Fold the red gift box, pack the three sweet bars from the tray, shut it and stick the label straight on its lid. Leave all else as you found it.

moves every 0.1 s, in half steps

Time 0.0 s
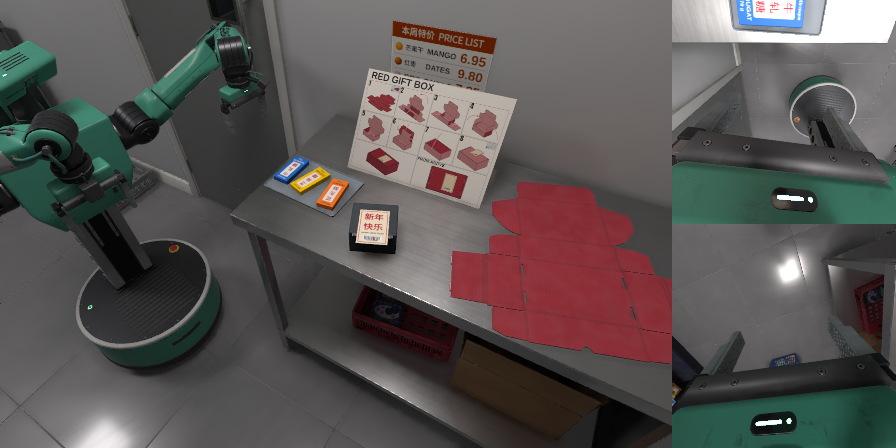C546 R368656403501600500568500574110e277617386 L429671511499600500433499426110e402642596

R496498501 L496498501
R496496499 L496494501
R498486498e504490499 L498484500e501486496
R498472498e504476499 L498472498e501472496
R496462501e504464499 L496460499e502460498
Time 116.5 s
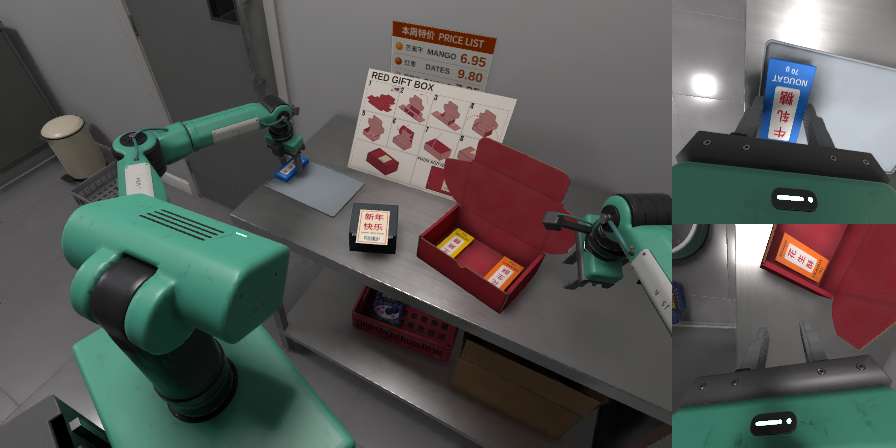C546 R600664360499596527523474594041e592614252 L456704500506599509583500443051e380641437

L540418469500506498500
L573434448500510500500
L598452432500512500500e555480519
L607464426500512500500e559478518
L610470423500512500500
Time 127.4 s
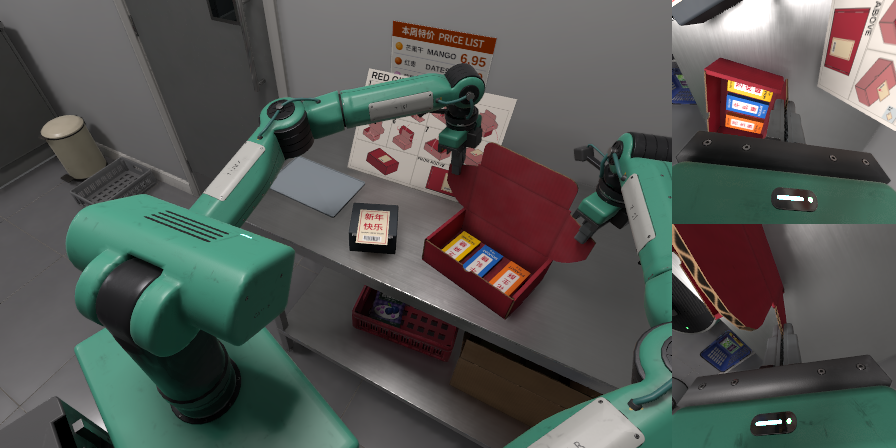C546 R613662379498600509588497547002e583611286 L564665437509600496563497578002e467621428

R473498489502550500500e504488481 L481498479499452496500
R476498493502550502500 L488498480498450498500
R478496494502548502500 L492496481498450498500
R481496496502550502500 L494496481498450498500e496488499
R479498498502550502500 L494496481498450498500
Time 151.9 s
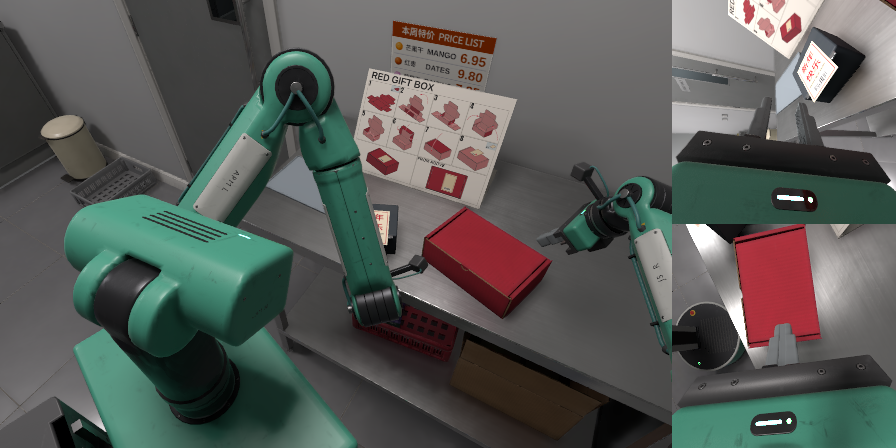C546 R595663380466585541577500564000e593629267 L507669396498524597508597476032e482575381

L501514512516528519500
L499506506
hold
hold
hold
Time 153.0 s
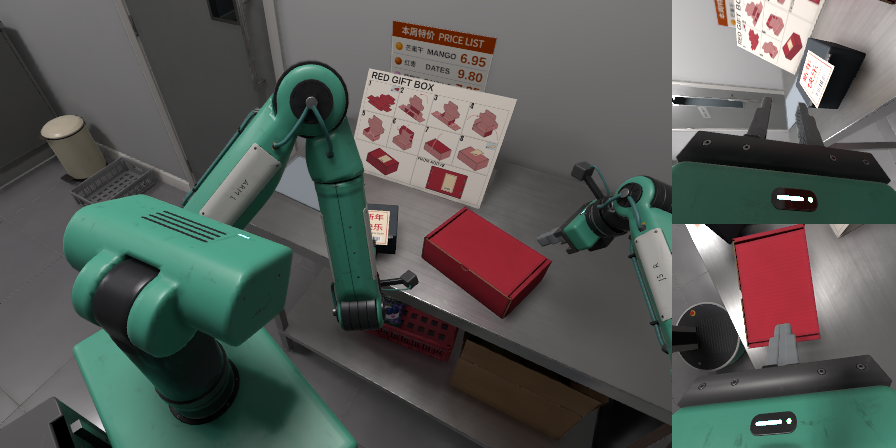C546 R595663380466585541577500564000e593629268 L507671398509517598497598483032e485577378

hold
L501532506
L506564511
L511574520
L507560525498498500500e528564535
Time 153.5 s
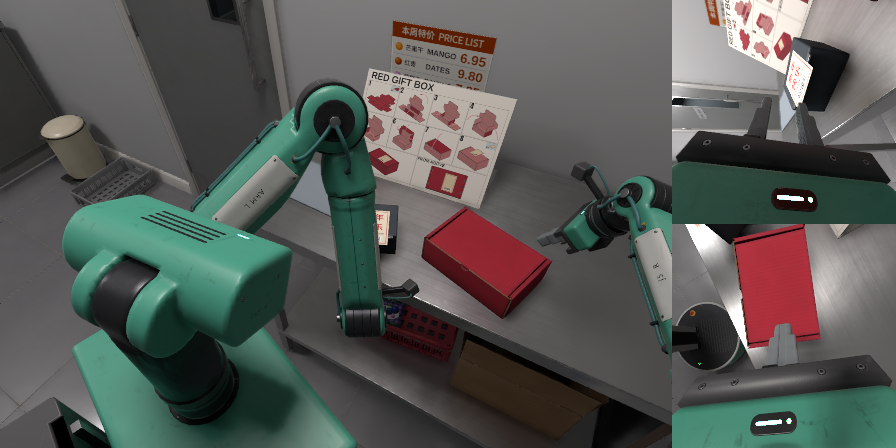C546 R595663380466585541577500564000e593629268 L509680399509517598497599483032e493586379

L505542532e505558569
L503524540e483548583
L501512541e476538577
L499506535e475530563
L500502520e485518534
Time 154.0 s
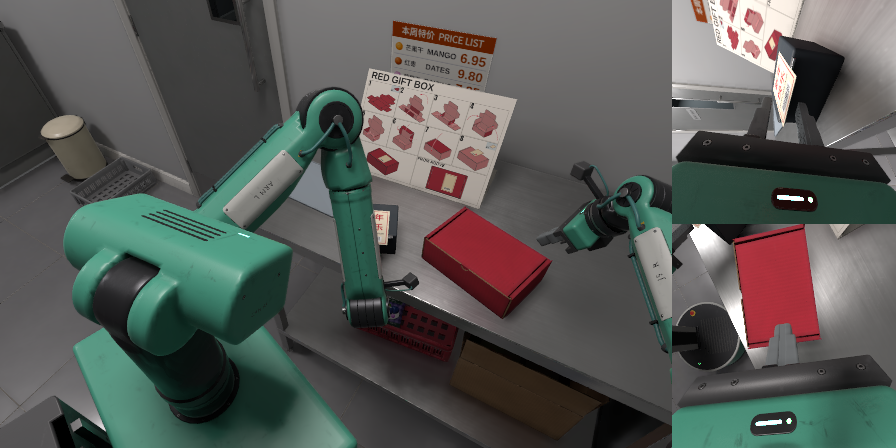C546 R595663381466585541577500564000e593629267 L510689409508518598497598482032e490597397

Le494508511
hold
L498498498502502498468
hold
L498498500500500500500
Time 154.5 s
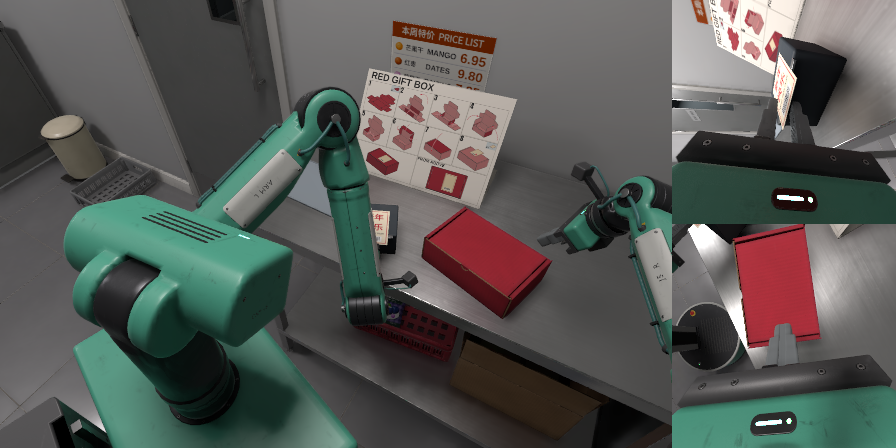C546 R595663380466585541577500564000e593629268 L510689411509517598498599483007e489598399

L498498498
hold
hold
L497480495
L496454489
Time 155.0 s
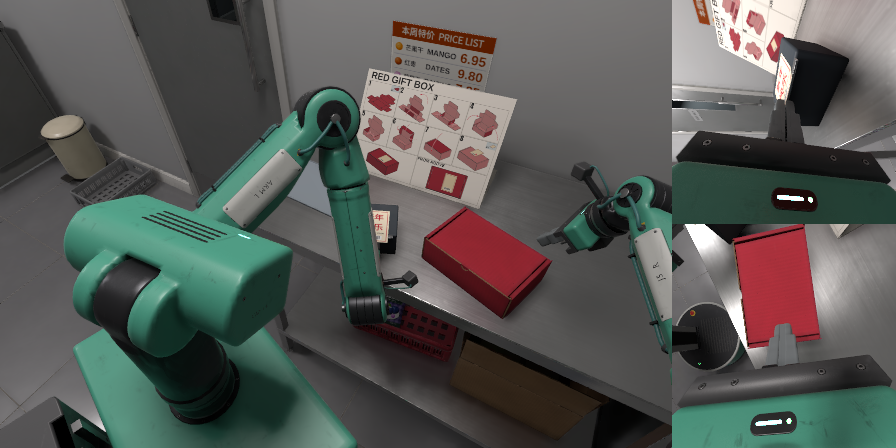C546 R595663381466585541577500564000e593629268 L510687411508517598497599484000e489597398

L494430473
L498418462500502500500e472426463
L521418467500518500500e467414444
L549428481500534500500e456424465
L575456508500550498500e451460511
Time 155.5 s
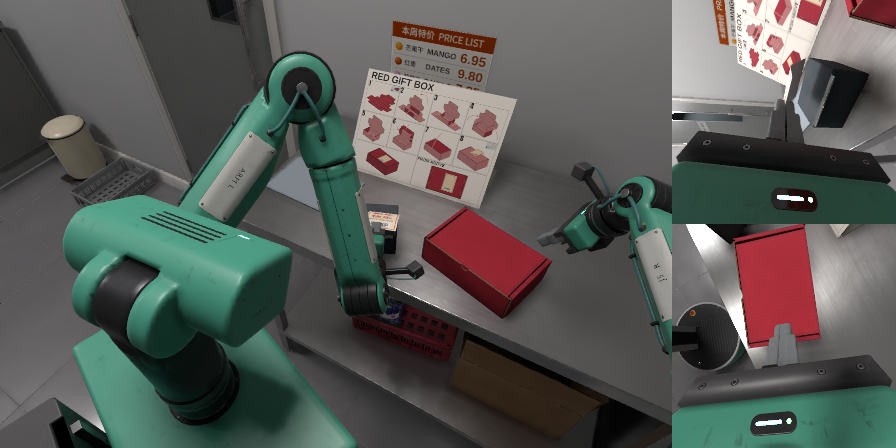C546 R595663380466584541577500564000e593629268 L515668403520518596495598483000e479577389

L597484532500560498500e453488539
L612500533500564498500e456516569
L620502517502562498500e455546596
L618506489502548498500e485556575
L610508462500532500500e527544521
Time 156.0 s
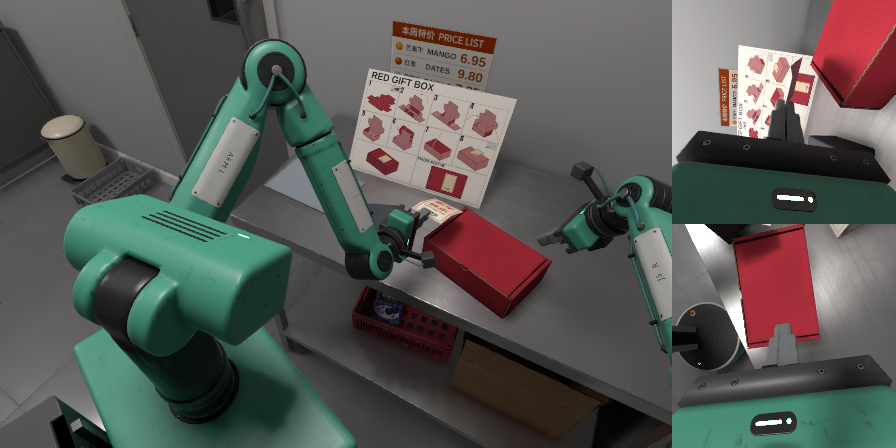C546 R595663381466585541577500564000e593629268 L545667409565518574488598488000e469582405

L603508437500518500500
L592512425
L581524427500504500500
L567534439
L539548463
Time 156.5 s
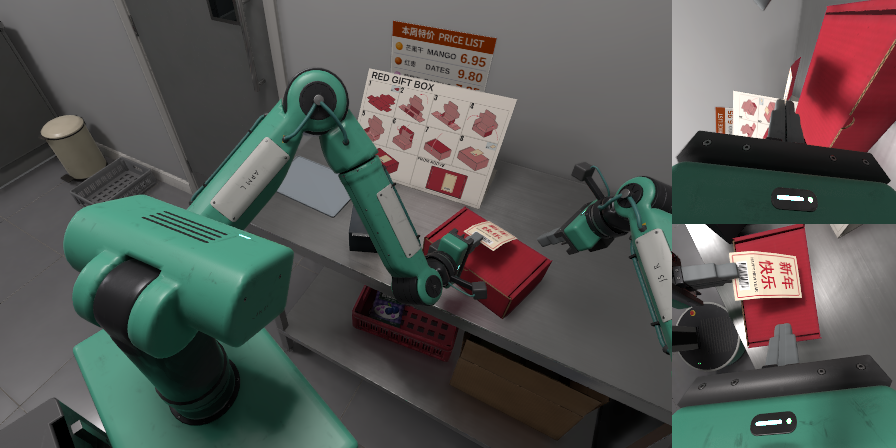C546 R595663380466585541577500564000e593629267 L568671393571518568486598489000e487590395

L513556485
L499538496
L496512501
hold
hold
